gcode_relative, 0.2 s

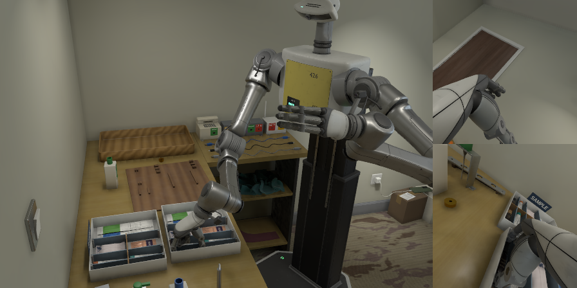R 678 17 28, -7 4 -100, 88 -47 -8, 47, tips 12 8 134, 17 94 135, 7 48 70, -11 46 62. L 592 327 609, 54 -84 -2, -79 -50 -35, 104, tips 9 10 133, 25 -112 135, 7 -113 135, -11 -113 131. Base. Camera 1276 918 930, -56 -71 -41, -79 62 1

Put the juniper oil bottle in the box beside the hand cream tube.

T1 G91 G1 X0.0 Y0.0 Z0.0 A0.0 B0.0 C0.0 S43.6
T1 M100 (thumb) 0.0 -7.5 0.1
T1 M100 (index) 0.4 6.4 -0.1
